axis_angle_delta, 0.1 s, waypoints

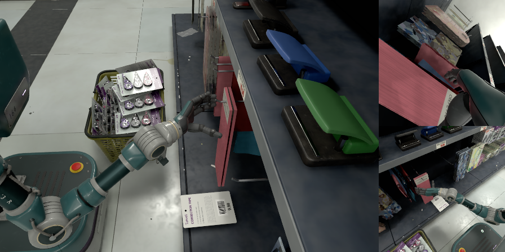R 614 80 382, 100 -1 1, 1 100 -1, 96, tips 15 -26 116, 21 116 118, 4 117 119, -13 116 116, -28 112 96. Camera 481 -536 963, 6 71 -70, 100 -7 1

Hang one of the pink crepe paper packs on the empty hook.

position: 1.5 -0.1 0.0; rotation: 0.23 -0.12 0.96 1.1; thumb: 0.0 0.4 0.1; index: 0.0 -0.2 0.2; middle: 0.0 -0.1 0.2; ring: 0.0 0.0 0.0; little: 0.0 0.0 0.0
